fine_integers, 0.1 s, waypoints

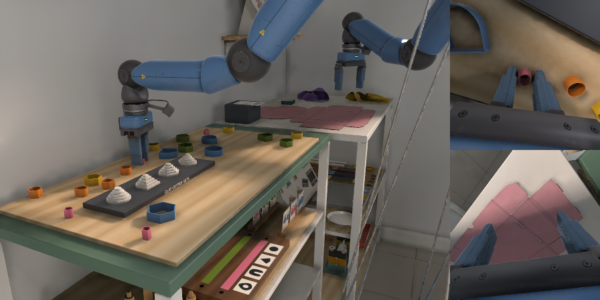R 591 -276 152, 0 0 -100, 0 100 0, 94. L 507 546 26, 0 0 -100, -75 67 0, 28. Base. Camera -490 789 335, 86 -43 -28, -45 -89 -2
59105,-27628,15223,-3,-31409,6,9400,50664,54562,2630,-12847,28653,-20,2848,0,0,0

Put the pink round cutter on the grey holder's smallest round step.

59071,-27647,15158,-3,-31412,3,9400,50647,54569,2508,-12679,28601,149,1548,5,-23,-2
